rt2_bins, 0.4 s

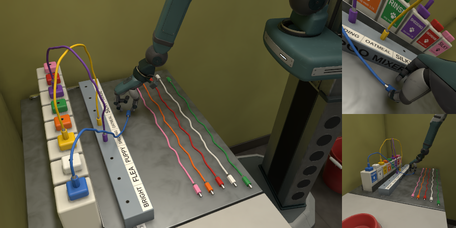R 650 -19 34, 1 6 -100, 99 -14 0, 14, tips 15 26 124, 15 68 125, 7 43 74. Base. Camera 636 862 726, -13 -76 -64, -99 16 1

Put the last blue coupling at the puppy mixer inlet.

0 128 128 118 128 128 128 218 128 128 128 128 128 128 128 128 128 128 128 128
